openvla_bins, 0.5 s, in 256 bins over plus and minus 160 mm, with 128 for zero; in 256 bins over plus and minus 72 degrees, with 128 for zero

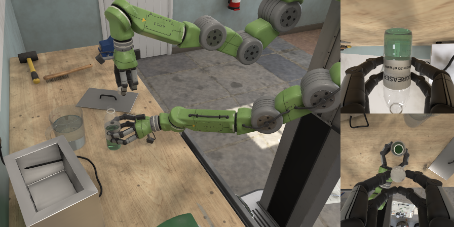R -150 -88 991, -2 80 60, -41 -55 73, 24, tips 18 -18 147, 18 22 147, -18 6 142, -18 -6 142. L -214 66 1079, -98 18 13, 0 59 -80, 48, tips 18 32 146, 18 -32 146, -18 -32 146, -18 33 146. Camera 1683, 2 -80 -60

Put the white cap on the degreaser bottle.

128 128 128 128 128 128 19 128 128 128 128 128 128 128 128 128 128 128 128 149 124 130 128 128 128 68 128 128 128 128 128 128 128 128 128 128 128 128
